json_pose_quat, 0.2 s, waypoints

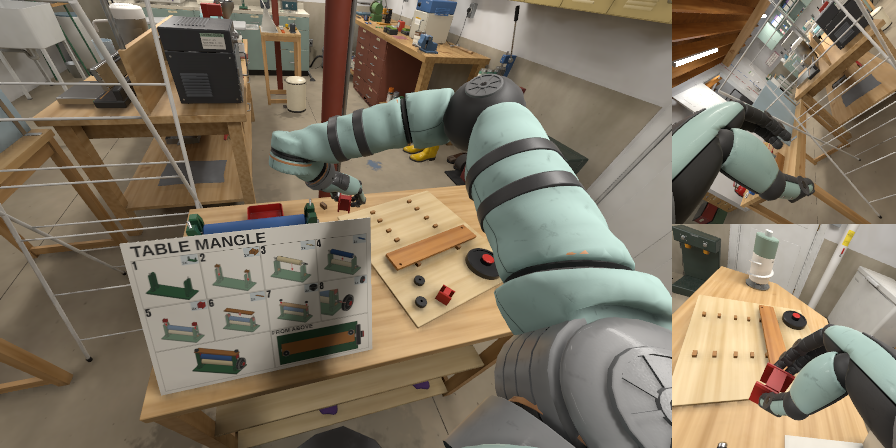R 527 -338 215, 32 -27 -91, -63 -78 1, 25, tips 13 19 104, 17 56 105, 3 57 105. L 496 398 361, 39 0 -92, -92 0 -39, 46, tips 12 -10 105, 17 -69 106, 3 -69 105. Base. Head -31 37. Camera 140 -44 600, 59 -42 -69, -52 -85 7
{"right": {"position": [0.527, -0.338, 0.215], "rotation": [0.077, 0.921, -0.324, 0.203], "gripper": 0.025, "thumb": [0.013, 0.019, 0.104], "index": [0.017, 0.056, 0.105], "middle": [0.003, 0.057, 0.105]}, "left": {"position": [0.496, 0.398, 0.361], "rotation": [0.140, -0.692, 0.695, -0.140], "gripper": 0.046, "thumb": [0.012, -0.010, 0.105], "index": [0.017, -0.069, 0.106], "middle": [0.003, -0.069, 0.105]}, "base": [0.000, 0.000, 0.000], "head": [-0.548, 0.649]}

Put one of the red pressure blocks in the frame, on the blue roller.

{"right": {"position": [0.558, -0.303, 0.232], "rotation": [0.053, 0.948, -0.231, 0.211], "gripper": 0.011, "thumb": [0.014, 0.033, 0.101], "index": [0.017, 0.047, 0.103], "middle": [0.004, 0.054, 0.104]}, "left": {"rotation": [0.139, -0.692, 0.695, -0.140]}, "head": [-0.547, 0.649]}
